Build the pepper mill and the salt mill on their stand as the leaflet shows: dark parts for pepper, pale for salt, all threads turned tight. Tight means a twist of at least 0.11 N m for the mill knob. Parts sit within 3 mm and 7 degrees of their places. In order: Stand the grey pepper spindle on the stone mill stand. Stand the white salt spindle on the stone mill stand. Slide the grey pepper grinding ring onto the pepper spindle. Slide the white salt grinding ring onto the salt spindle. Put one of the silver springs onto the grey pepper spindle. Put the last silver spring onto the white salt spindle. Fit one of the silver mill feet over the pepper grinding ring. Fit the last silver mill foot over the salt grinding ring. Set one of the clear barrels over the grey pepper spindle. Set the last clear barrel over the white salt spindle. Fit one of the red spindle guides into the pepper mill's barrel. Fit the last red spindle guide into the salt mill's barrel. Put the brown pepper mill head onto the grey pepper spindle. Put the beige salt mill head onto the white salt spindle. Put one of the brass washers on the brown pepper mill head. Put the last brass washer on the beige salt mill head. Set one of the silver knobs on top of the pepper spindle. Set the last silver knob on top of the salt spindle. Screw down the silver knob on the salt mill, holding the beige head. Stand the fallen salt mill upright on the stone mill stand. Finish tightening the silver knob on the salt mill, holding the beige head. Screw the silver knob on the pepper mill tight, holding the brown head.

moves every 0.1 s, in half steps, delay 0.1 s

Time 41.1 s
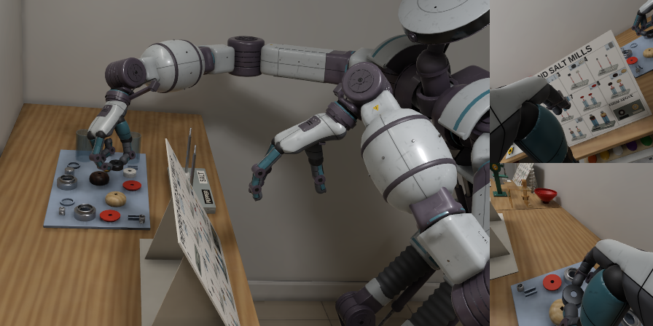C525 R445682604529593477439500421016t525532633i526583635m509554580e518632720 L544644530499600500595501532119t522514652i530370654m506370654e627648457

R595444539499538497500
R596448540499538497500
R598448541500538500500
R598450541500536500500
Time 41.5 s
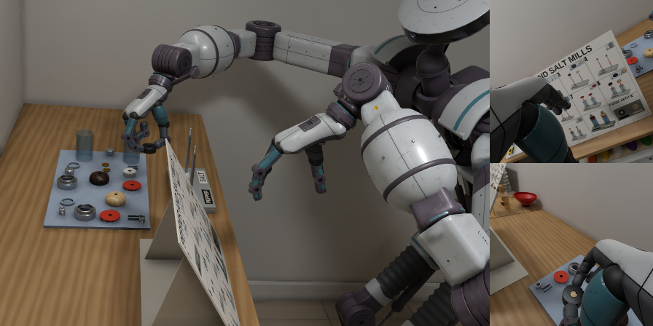C525 R464671611522593470421500439017t525532633i526583635m509556579e530623741 L544644530499600500595501532119t522514652i530370654m506370654e626648457

R596454537499532497500e556474562
R588464533499528497500e552480553
R571480527501522498500e543488544
R552500522501514498500
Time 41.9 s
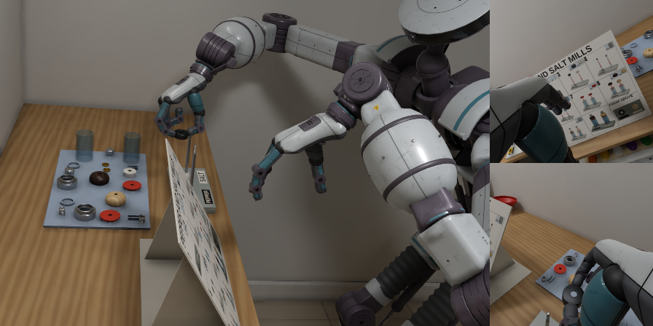C525 R480663618515593466410499456017t525532633i526583635m509556579e542618755 L544644530499600500595501532119t522514652i530370654m506370654e626648457

R529512513502508496500
R513510506
hold
hold
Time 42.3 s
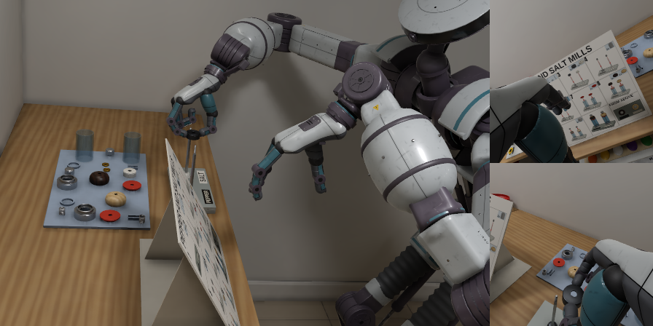C525 R488664621514593465407500463017t525532633i526583635m509556579e546618759 L543644530499600500595501532119t522514652i530370654m506370654e626648457

hold
R502500492
R505500485
R508502475
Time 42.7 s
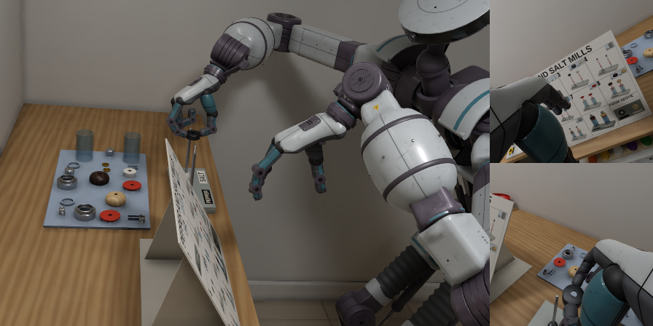C525 R488664620514593465407500463017t525532633i526583635m509556579e546618758 L544644530499600500595501532119t522514652i530370654m506370654e626648457

R510502471
R509500473
R507500481
R503504490
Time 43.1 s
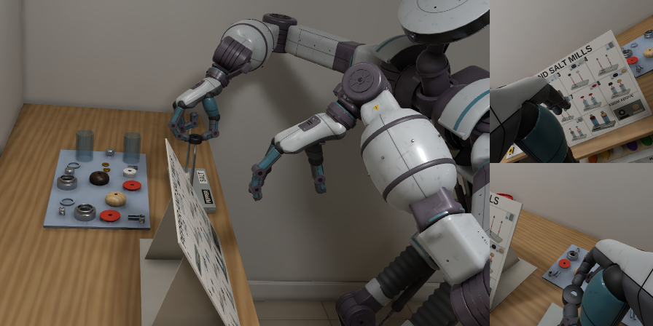C525 R490664615514593466407500463017t525532633i526583635m509556579e542618755 L543644530499600500595501532119t522514652i530370654m506370654e626648457

R502508496
R500512500
R500514500
R500520500
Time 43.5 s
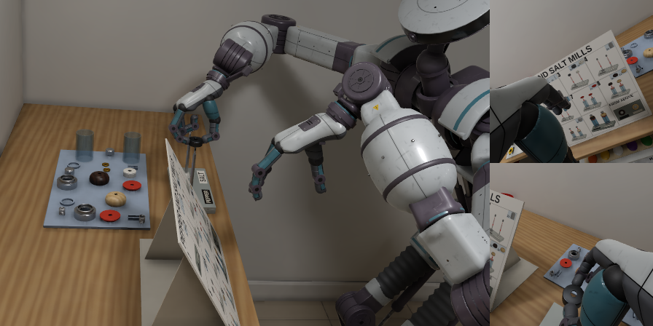C525 R490666614514593465407500463017t525532633i526583635m509556579e542619754 L544644530499600500595501532119t522514652i530370654m506370654e626648457

R500524500
R500530500e500502500
R500538500
R500548500
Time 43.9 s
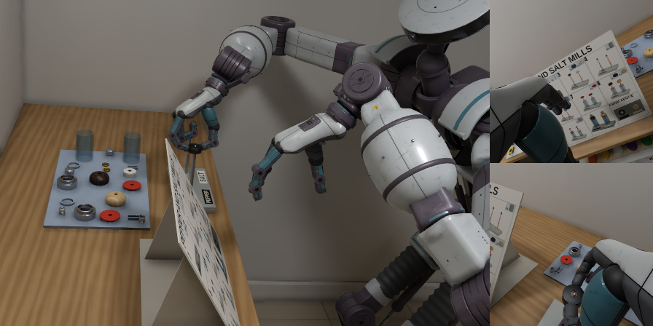C525 R490671614514593466407500463017t525532633i526583635m509556579e542620754 L544644530499600500595501532119t522514652i530370654m506370654e626648457

R500562500
R500570500
R500576500
R502578501e499524497
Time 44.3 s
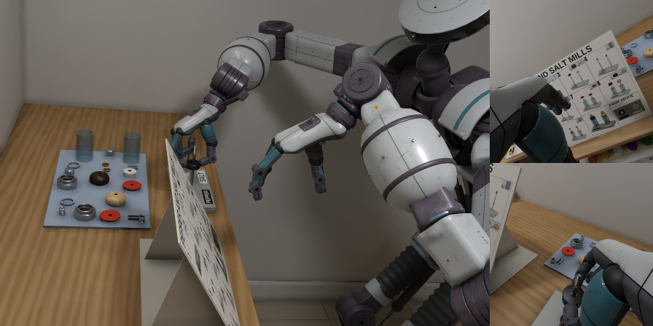C525 R490684614514593466407501463017t525532633i526583635m509556579e541624754 L544644530499600500595501532119t522514652i530370654m506370654e626648457

R502576501e499522497
R500564500e499522497
R499548502e499516497
R500534500
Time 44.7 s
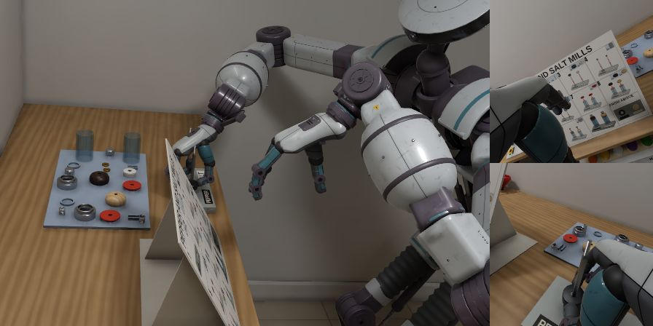C525 R490698614514593465407500463017t525532633i526583635m509556579e541629753 L544644530499600500595501532119t522514652i530370654m506370654e626648457

R500524500
R501516498
R500510500
R500506500
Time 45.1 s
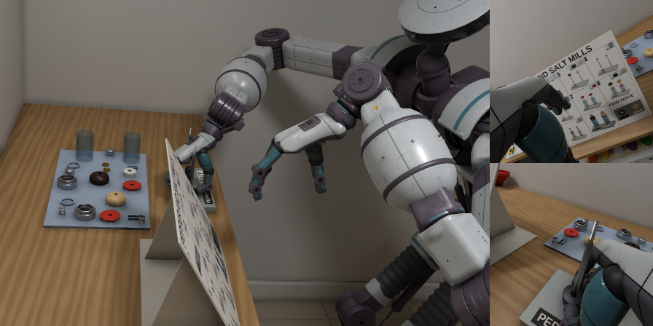C525 R491703614514593465407500463017t525532633i526583635m509556579e541631753 L544644530499600500595501532119t522514652i530370654m506370654e626648457

R500504500
R500504500
hold
hold
Rt499503499i500495498
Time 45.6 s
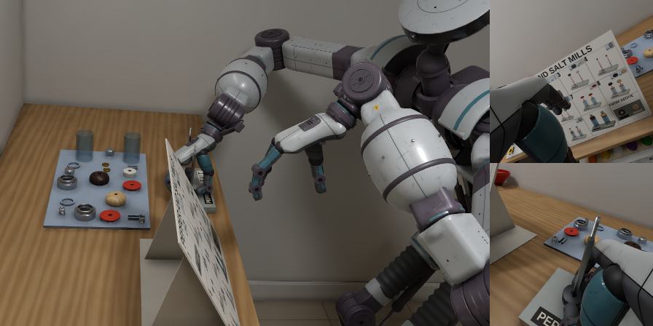C525 R490703614514593465407500463017t525532633i526583635m509556579e541632752 L544644530499600500595501532119t522514652i530370654m506370654e626648457

Rt500501500i500498500
Rt500499500i500501500
hold
Rt500499500i500501500
Rt500499500
Rt500496500i500503500
Rt500493500i499507499m500499504
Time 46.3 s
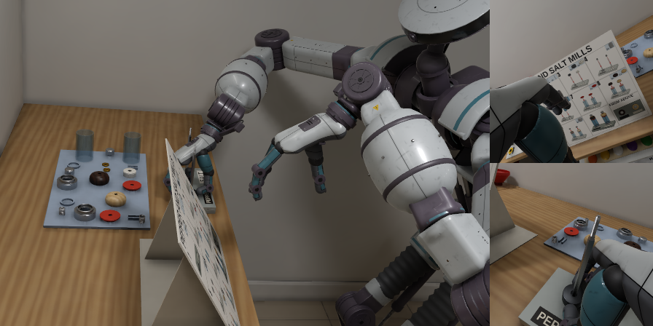C525 R490704614514593465407500463020t525530633i526585635m509556579e541632752 L544644530499600500595501532119t522514652i530370654m506370654e626648457

Rm500500507
Rt499498500i499503500m500500507
R500496500m500500507
R500476500t500502500m500499506
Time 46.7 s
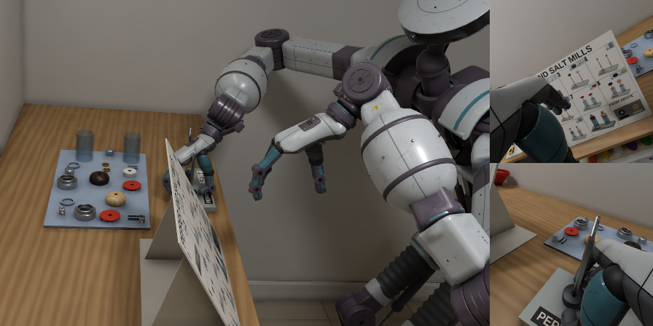C525 R490704614514593465407500463029t524524633i525591635m509556586e541632752 L544644530499600500595501532119t522514652i530370654m506370654e626648457

R500450500t500501500m500499505
R496418503m500499503
R491400509m500500502e507460513
R480390517e509452513
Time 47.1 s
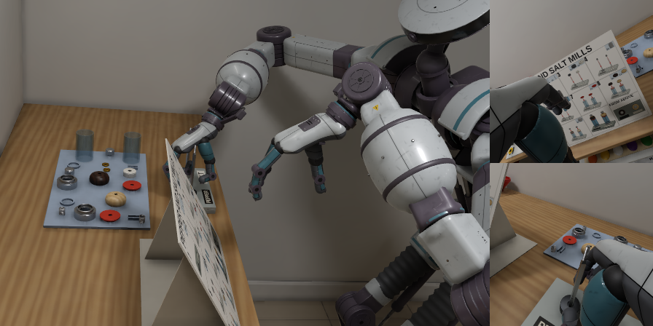C525 R490692615514593465407500463027t524526633i525591635m508554592e541629753 L543644530499600500595501532119t522514652i530370654m506370654e626648457

R467394526500498500500
R452402537500496500500
R439416550500494500500
R426434559500494500500
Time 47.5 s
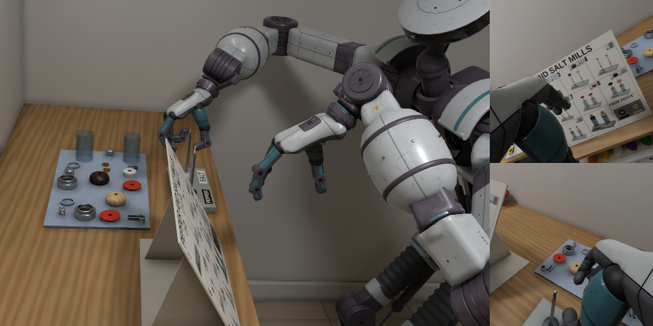C525 R483671620514593466408500462027t524526633i525591635m508554593e544621757 L544644530499600500595501532119t522514652i530370654m506370654e626648457

R418456564500494500500
R412486568500492500500e508492506
R411514569500492500500
R415540567500494500500
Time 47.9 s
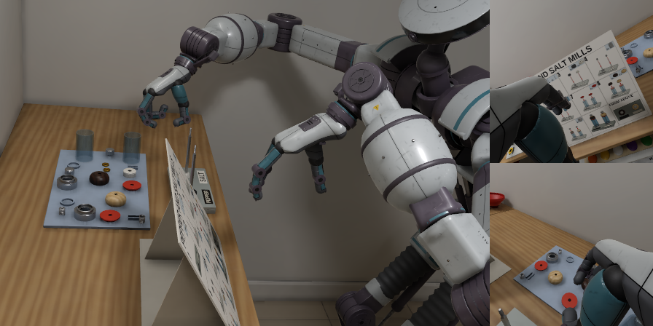C525 R466664633516593466410500457027t524526633i525591635m508554593e547618759 L544644530499600500595501532119t522514652i530370654m506370654e626648457

R424564562500494500500
R429572556500494500500
R437576549500494500500
R456570534
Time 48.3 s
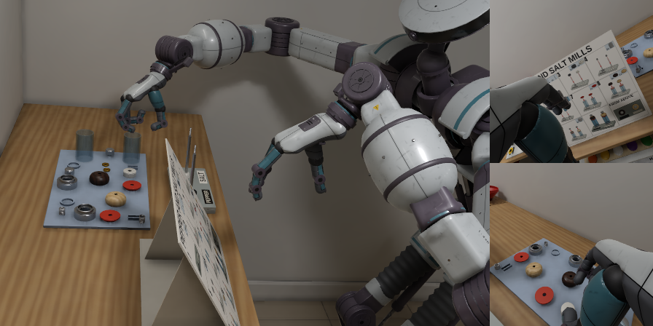C525 R451676646518593467412501453027t524526633i525591635m508554593e546621758 L544644530499600500595501532119t522514652i530370654m506370654e627647457

R475558519e494510495
R490532506
hold
hold
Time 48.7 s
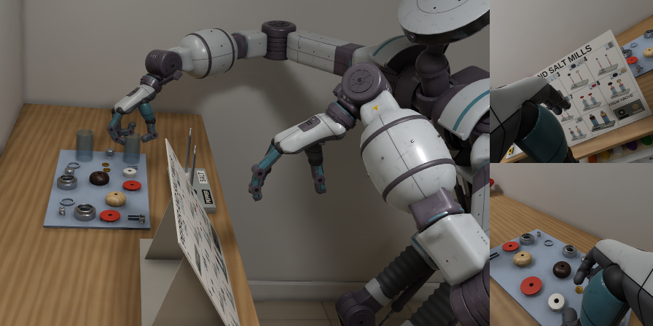C525 R446686649519593467412500452027t524526633i525591635m508554593e544624756 L543644530499600500595501532119t522514652i530370654m506370654e626648457

R502500501
hold
R499512493
R499530479500498500500
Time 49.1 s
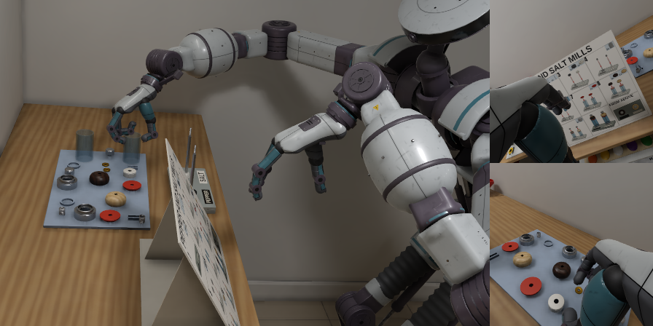C525 R446686650518593467412500452027t524526633i525591635m508554593e544624757 L544644530499600500595501532119t522514652i530370654m506370654e626648457

R499548466
R499558462
R498562463
R500562473
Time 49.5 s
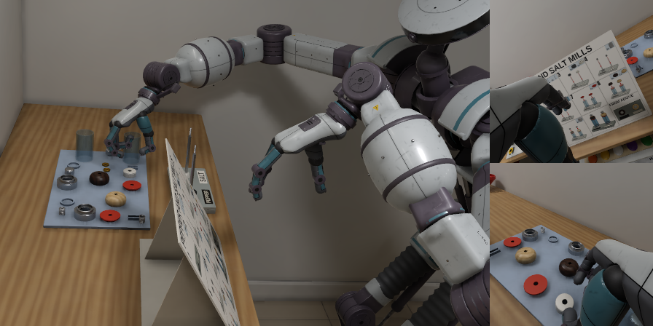C525 R446696643519593467413500451027t524526633i525591635m508554593e541627753 L544644530499600500595501532119t522514652i530370654m506370654e626648457

R499554484
R499544493e495506493
R498528499e497502496
R500512500
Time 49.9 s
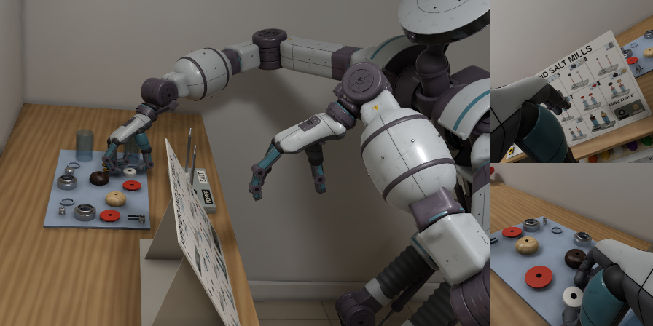C525 R446706640519593467413500451027t524526633i525591635m508554593e538631750 L543644530499600500595501532119t522514652i530370654m506370654e626648457

hold
hold
hold
Rt500504500i500496500
Rt500505500i501495500
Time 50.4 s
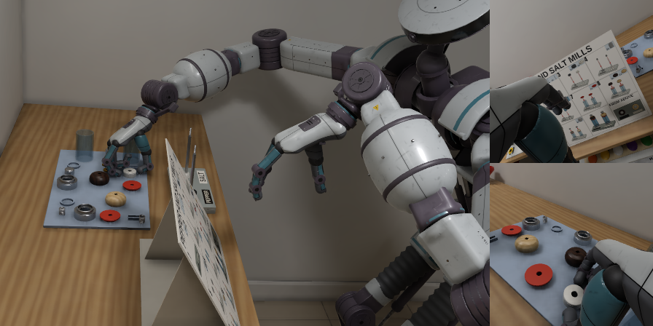C525 R446707640518593467413500451027t524526633i525591635m508554593e538631750 L544644530499600500595501532119t522514652i530370654m506370654e626648457

Rt500505500i501495500
Ri501495500
Rt500502500i500496500
Rt500498500i500499500
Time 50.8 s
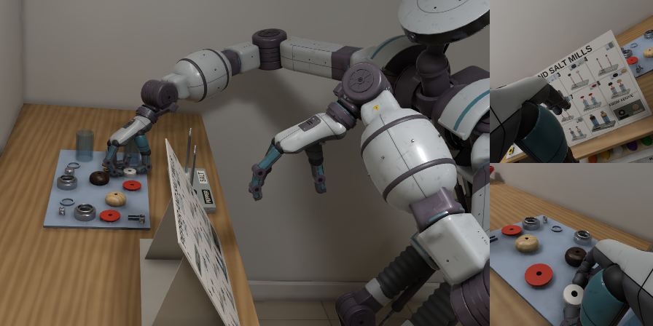C525 R446707640518593467413500451019t524530634i526585635m508554593e538631750 L544644530499600500595501532119t522514652i530370654m506370654e626648457

Rt500500499i500498499m500500499
Rt501503498i501497498m500499496
R500494500i501496498
R500480500t500505499i501494499m500500496
R504456502m500500496
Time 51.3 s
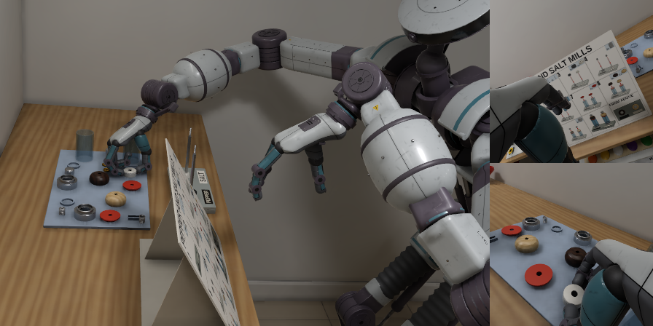C525 R446706640518593467413500451017t525531633i526584635m509554589e538631750 L543644530499600500595501532119t522514652i530370654m506370654e626648457

R508430502t500505499m500500496
R520410505m500500496
R536402509i501494498m500500496e529464532
R555404512e538464539
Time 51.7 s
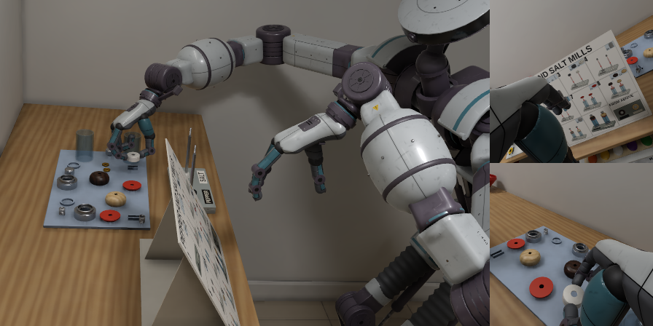C525 R448692641518593467413500451017t524532633i526583636m509554584e540628753 L543644530499600500595501532119t522514652i530370654m506370654e626648457

R568412516m500500496e545470543
R578422519e553474547
R588434522501498498500e555476546
R588444520m500502498
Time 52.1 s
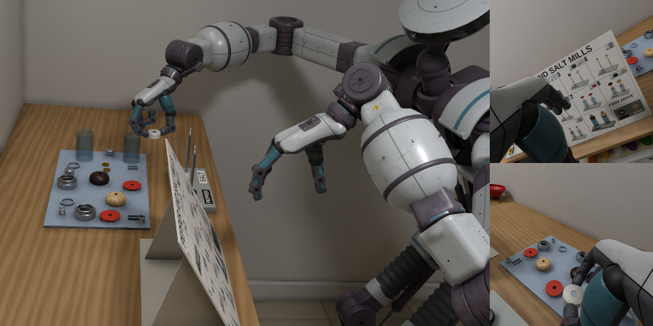C525 R462675644518593467413499451017t525532633i526583636m509554580e549621761 L544644530499600500595500532119t522514652i530370654m506370654e627648457

R586454521499496497500
R572464516
R556472513
R537484507
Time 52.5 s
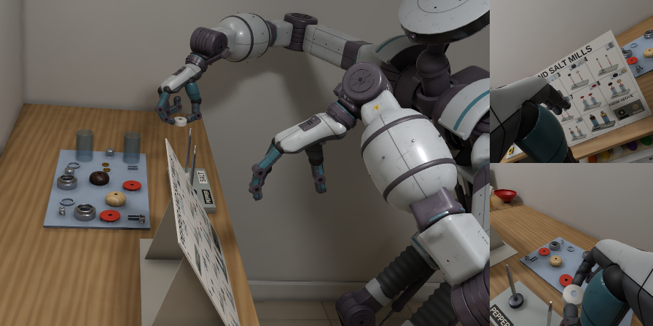C525 R478665648518593467413499450018t525532633i526583636m509556578e561618770 L544644530499600500595501532119t522514652i530370654m506370654e626648457

R516494504
Rt500502499i501495498
Rt500501500i500497499m500499502
Rm500499503
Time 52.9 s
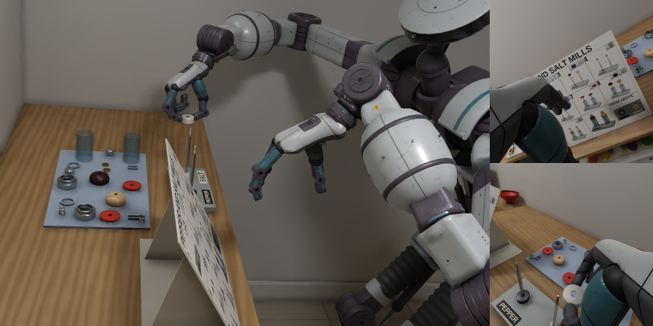C525 R482664649519593467413500450018t525532633i526583636m509556578e564618772 L544644530499600500595501532119t522514652i530370654m506370654e626648457

Rt500501499m500499504
R503500495
R506500487
R511500479
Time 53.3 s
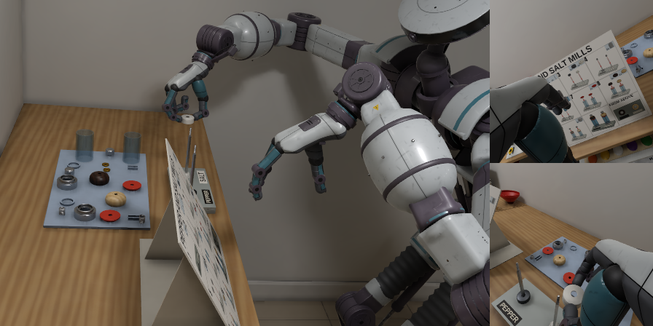C525 R482664648519593467414500450018t525531633i525584636m509555582e564618771 L544644530499600500595501532119t522514652i530370654m506370654e626648457

R513502475
R511502479
R508502484
R504504491
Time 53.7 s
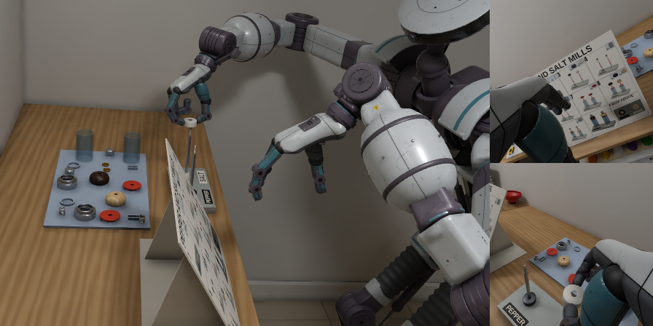C525 R484664644519593467414500450018t525531633i525584636m509555583e562618770 L544644530499600500595501532119t522514652i530370654m506370654e626648457

R504508497
R502512501
R500514500
R500520500
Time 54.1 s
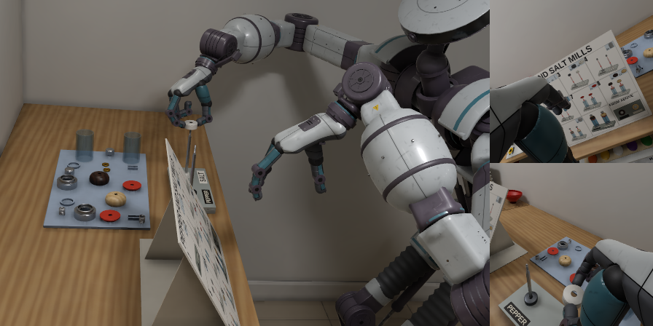C525 R485666643519593468414500450018t525531633i525584636m509555583e561619770 L544644530499600500595501532119t522514652i530370654m506370654e626648457

R500524500
R500532500
R500538500
R500550500
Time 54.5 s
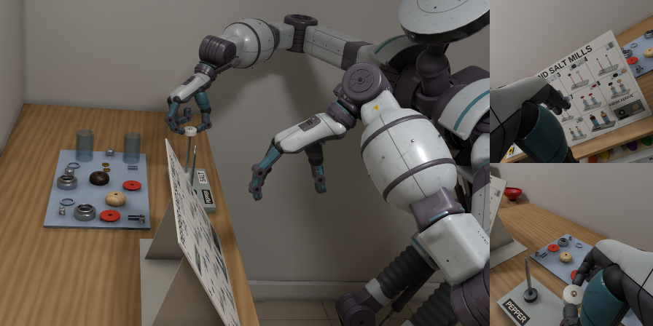C525 R485671643519593468414500450018t525531633i525584636m509555583e561620770 L544644530499600500595501532119t522514652i530370654m506370654e626648457

R500560500
R500570500e496506498
R500576500
R499576502
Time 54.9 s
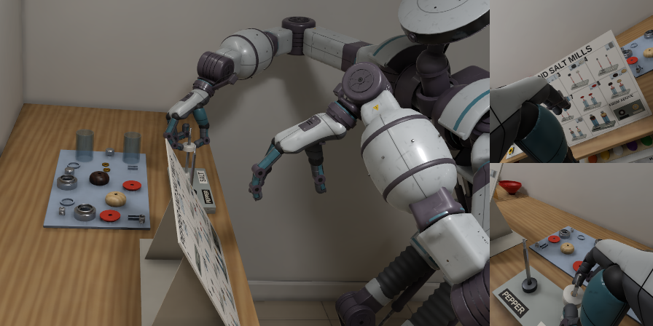C525 R485684643519593468414500450018t525531633i525584636m509555583e561622770 L544644530499600500595501532119t522514652i530370654m506370654e626648457

R499578502i501496498m500500501
R500564500
R500548500
R500532500t499501500
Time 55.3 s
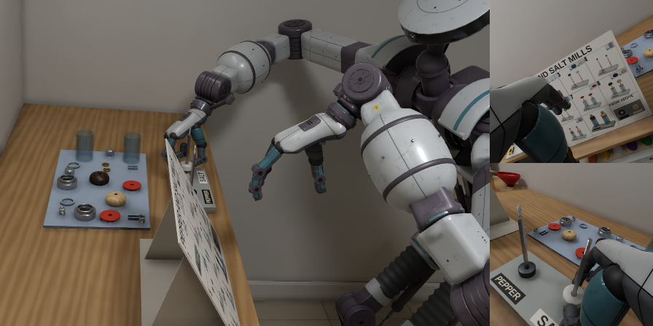C525 R485698643520592467414501450018t525531633i526584635m508555583e559624768 L543644530499600500595501532119t522514652i530370654m506370654e626648457

R500522500
R500516500
R500510500
R500506500
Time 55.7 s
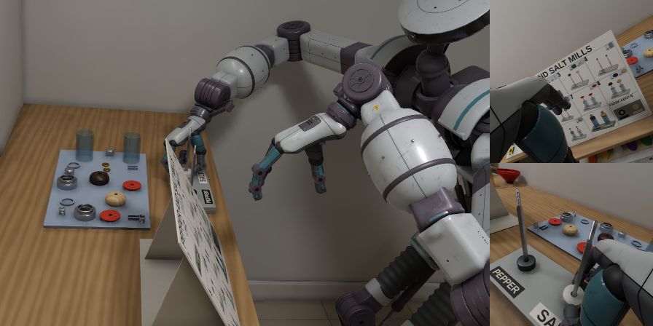C525 R485703643519593467414500450018t524531634i526583635m508555583e559626768 L544644530499600500595501532119t522514652i530370654m506370654e626648457

R500504500
hold
hold
R500502500t500501499i500498499
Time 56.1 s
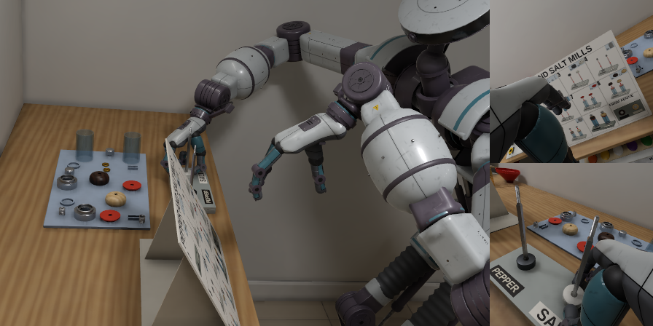C525 R485703643519593468414500450018t524531634i526583635m508555583e559626768 L544644530499600500595501532119t522514652i530370654m506370654e626648457

Ri500499500
Rt500499500i500501500
hold
Rt500498501i500501500
Rt500498500i500501500
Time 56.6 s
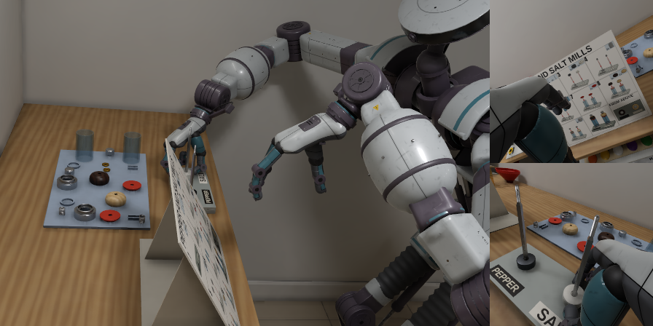C525 R485704643519593467414500450020t524530634i526585635m508555583e559626768 L544644530499600500595501532119t522514652i530370654m506370654e626648457

Rt500496500i500503500
Rt500494500i499506500m500500503
Rt500494500i499505500m500499506
Rm500500507
R500496500m500500506
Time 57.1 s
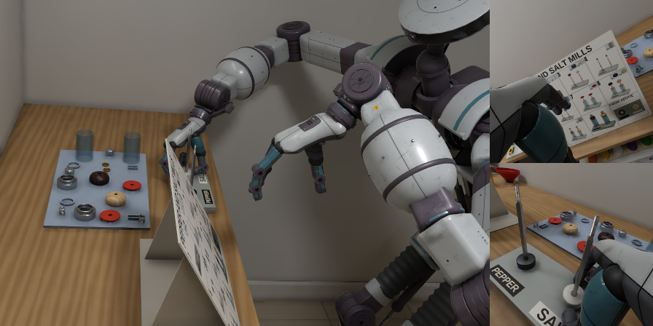C525 R485704643519593468414500450028t524524634i525590635m508554588e559626768 L544644530499600500595501532119t522514652i530370654m506370654e626648457

R500476500m500500504
R500448500t500503500i500497500m500500501
R500416500t500505499i500495499m500500497
R502396501t500501500i500500499m500500501e510472507
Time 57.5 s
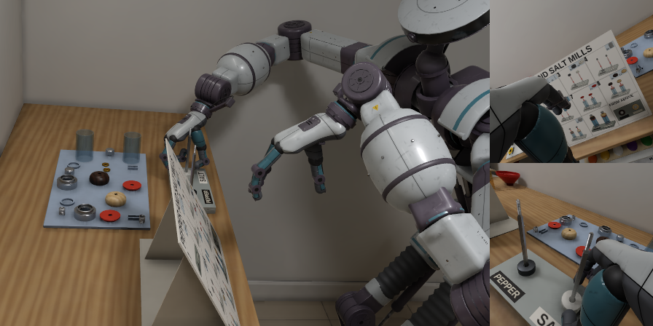C525 R485699643519593467413500450029t524523634i525590635m508554592e559625768 L543644530499600500595501532119t522514652i530370654m506370654e626648457

R500382500t500501500i500502500
R496380498
R487386494
R476392490
